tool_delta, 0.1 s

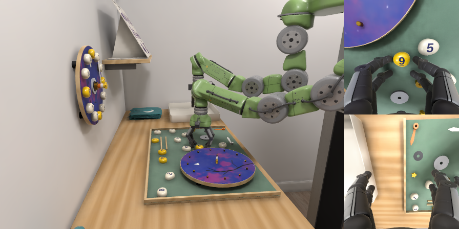R 135 340 1233, 0 100 0, 6 0 -100, 126, tips 18 -74 147, 18 74 147, -18 74 147, -18 -74 147. L 118 441 973, 0 100 0, -95 0 32, 44, tips 18 31 147, 18 -29 146, -18 -28 146, -18 28 146. Base. Camera 463, -1 29 96, 100 2 0

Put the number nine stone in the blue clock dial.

R500500500 L500498504500500500499t500497500i500500501m500501501r500499501 B500500500
